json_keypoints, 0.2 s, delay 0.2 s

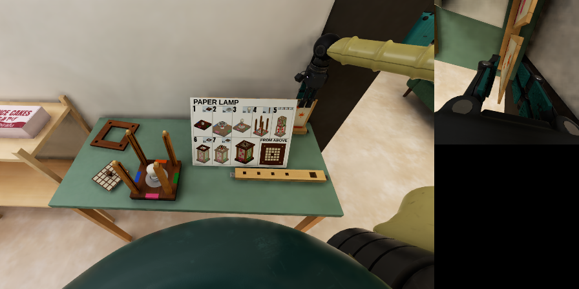R 683 -566 197, -1 0 -100, 96 -29 -1, 34. Base. Head -15 52. Camera 124 -21 744, 60 -16 -78, -25 -97 0
{"arm": {"points": [684.6, -565.2, 317.0, 657.4, -557.7, 197.3, 709.2, -573.3, 196.8]}, "base": [0.0, 0.0, 0.000], "head": [-0.257, 0.901]}

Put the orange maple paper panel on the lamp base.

{"arm": {"points": [683.4, -564.8, 312.3, 657.0, -557.3, 192.4, 708.8, -573.0, 192.2]}, "base": [0.1, 0.1, 0.000]}
